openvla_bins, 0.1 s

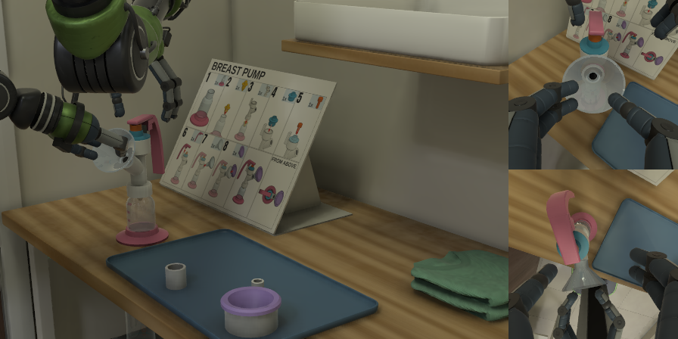R -190 -103 1463, 5 96 27, 90 8 -44, 84, tips 0 -52 146, 12 50 146, -12 50 147. L -247 -34 1407, 33 31 89, 92 10 -38, 34, tips 0 26 145, 12 -25 147, -12 -25 146. Base. Camera 1334, -2 -96 -27

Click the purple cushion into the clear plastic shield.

131 128 124 128 129 128 179 128 128 128 128 128 128 128 128 128 125 125 120 128 128 128 70 128 128 128 128 128 128 128 128 128 128 128 128
